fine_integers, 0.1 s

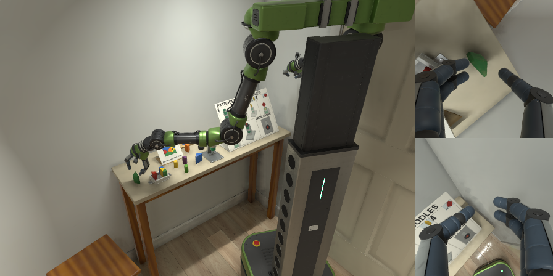R 522 -159 1221, 72 -26 -64, -34 -94 0, 28, tips 0 -23 145, 12 22 147, -12 22 147. L 224 791 911, 11 32 -94, 31 89 34, 44, tips 0 31 146, 12 -30 147, -12 -30 147. Base. Camera -1004 625 1791, 85 -15 -51, -19 -98 -3
52173,-15937,122090,26823,-4698,12500,2804,0,-2273,14519,1152,2245,14655,-1152,2237,14689,22403,79068,91133,5092,30020,5240,4390,0,3109,14585,1151,-2984,14684,-1152,-2999,14654,0,0,0

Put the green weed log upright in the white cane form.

52062,-15787,122169,26816,-4692,12515,2814,0,-2262,14514,1151,2195,14652,-1152,2276,14667,22351,79189,91051,5073,30002,5202,4358,0,3114,14581,1152,-3008,14676,-1151,-3005,14648,0,0,0
